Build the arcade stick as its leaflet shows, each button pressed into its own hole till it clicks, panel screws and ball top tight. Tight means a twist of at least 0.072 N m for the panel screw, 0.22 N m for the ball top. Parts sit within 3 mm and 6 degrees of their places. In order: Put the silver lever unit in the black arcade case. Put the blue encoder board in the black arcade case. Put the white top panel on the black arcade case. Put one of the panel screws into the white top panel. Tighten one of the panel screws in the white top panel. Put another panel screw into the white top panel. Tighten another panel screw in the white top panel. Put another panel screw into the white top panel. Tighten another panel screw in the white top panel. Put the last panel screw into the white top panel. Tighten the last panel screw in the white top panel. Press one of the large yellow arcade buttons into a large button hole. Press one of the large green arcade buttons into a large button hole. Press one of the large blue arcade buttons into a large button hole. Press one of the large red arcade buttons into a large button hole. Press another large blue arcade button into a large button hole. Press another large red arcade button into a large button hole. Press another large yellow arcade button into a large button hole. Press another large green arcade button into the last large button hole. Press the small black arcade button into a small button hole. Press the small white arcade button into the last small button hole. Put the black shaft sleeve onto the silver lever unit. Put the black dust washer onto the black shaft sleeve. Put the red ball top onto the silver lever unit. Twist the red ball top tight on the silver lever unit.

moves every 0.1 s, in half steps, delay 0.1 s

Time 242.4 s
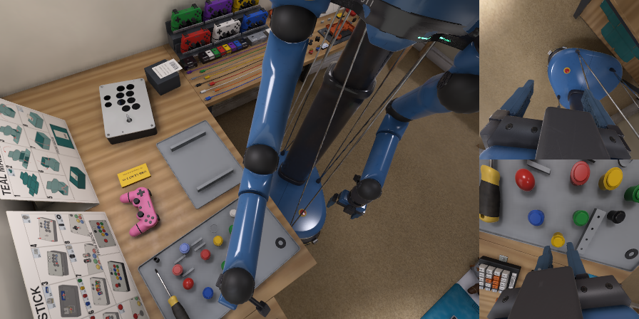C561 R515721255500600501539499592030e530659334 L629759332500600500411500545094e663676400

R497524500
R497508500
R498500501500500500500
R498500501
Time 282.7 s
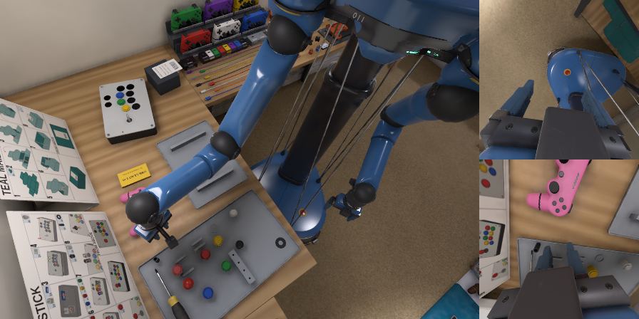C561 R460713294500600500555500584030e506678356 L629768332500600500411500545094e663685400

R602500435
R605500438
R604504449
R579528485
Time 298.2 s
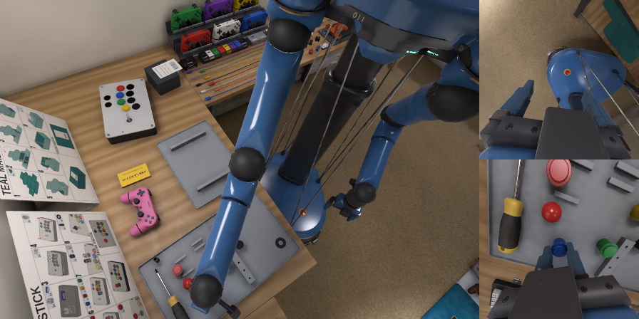C561 R497730253499600500539500592030e520657328 L629767332500600500411500545094e663685400

hold
hold
hold
hold
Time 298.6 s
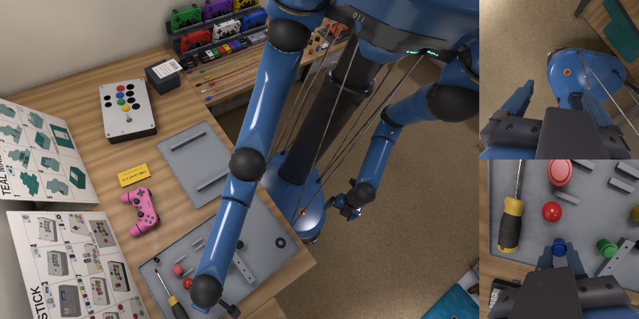C561 R497730253499600500538500592024e520657328 L629767332500600500411500545094e663685400

hold
R500498500
R500490500
R500476500
R500456500
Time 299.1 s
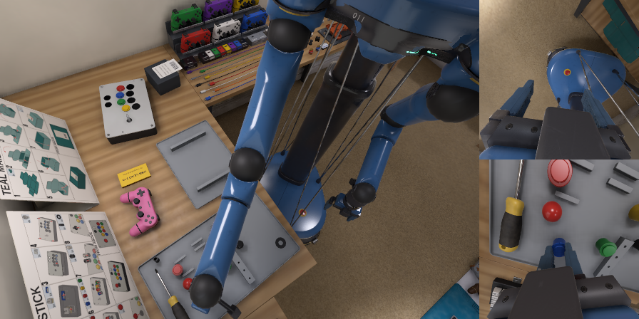C561 R497729253499600500538500592023e520657329 L629767332500600500411500545094e663685400

R500438500
R500424500
R498418501
R498436501
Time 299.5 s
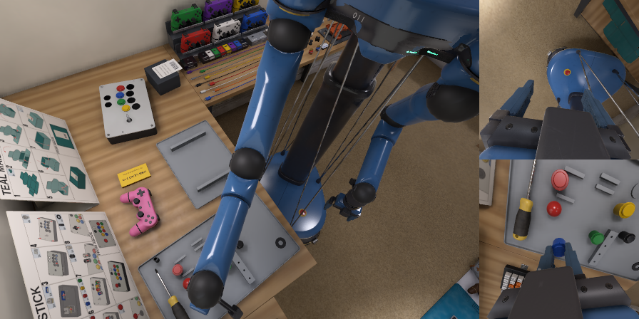C561 R496714253499600499538501592024e521659330 L629767332500600500411500545094e663685400

R500460500
R501482502
hold
R500500500
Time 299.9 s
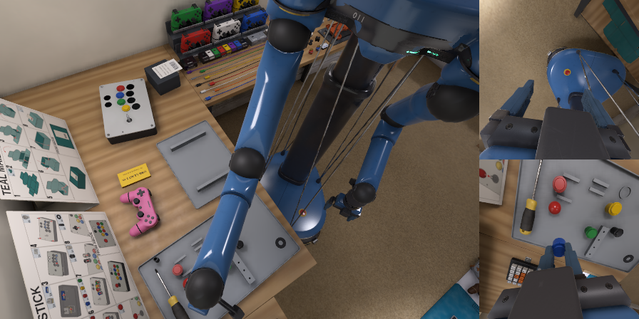C561 R496706253499600500538500592023e521658329 L629767332500600500411500545094e663685400

hold
hold
R501490502e500490500 L500490500e500490500
R501472502e500474500 L500472500e500472500
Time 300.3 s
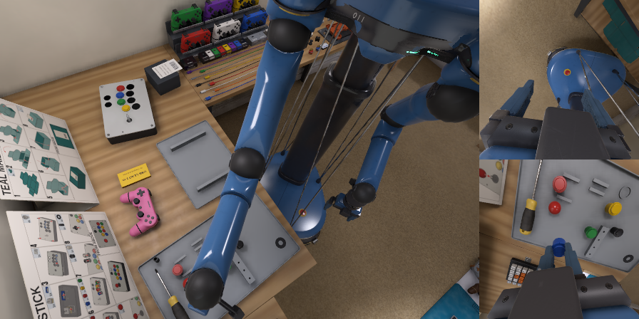C561 R496706253499600500538500592023e521658329 L629767332500600500411500545094e663685400

R500458500e500460500 L500458500e500460500
R500456500e500456500 L501456502e500458500
R500460500e500458500 L501460502e500458500
R500470500e498468501 L500470500e499468498
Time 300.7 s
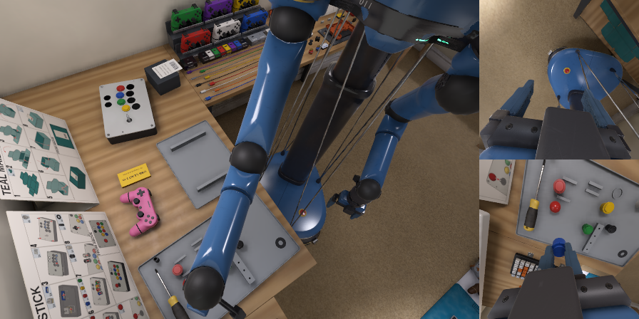C561 R496697253499600500538500592023e521650329 L629758332500600500411500545094e663677400

Re498486501 Le499486498
hold
hold
hold
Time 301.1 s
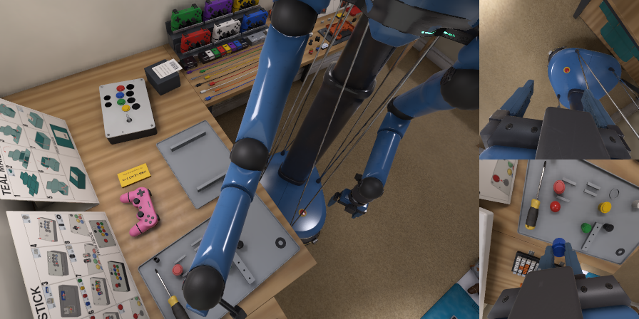C561 R496695253499600500538500592023e521646329 L629756332500600500411500545094e663673400

R500498503
R493498516
R483502535
R466504562
R450506584
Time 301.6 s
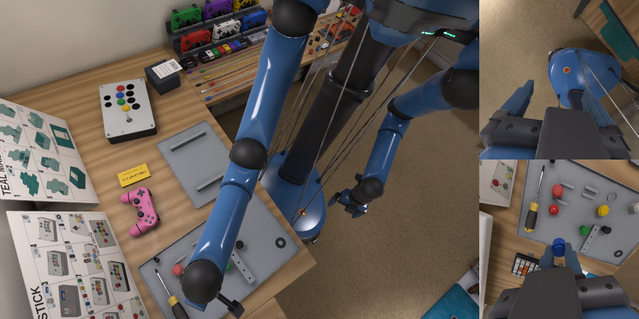C561 R495695257499600500539501592024e520650332 L629756331500600500411500545094e663673400

R430508588502500499500
R417508581
R407508573
R403508571
